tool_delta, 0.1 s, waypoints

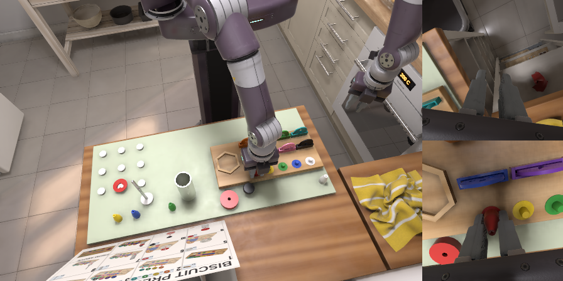R 96 725 332, 0 100 0, 98 0 19, 20. L 420 660 525, -2 99 12, 91 6 -40, 22. Base. Camera 776, -5 85 53, 100 6 0

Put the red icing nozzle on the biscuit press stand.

R501500502501500500514 L500500500500500500500 B500500500
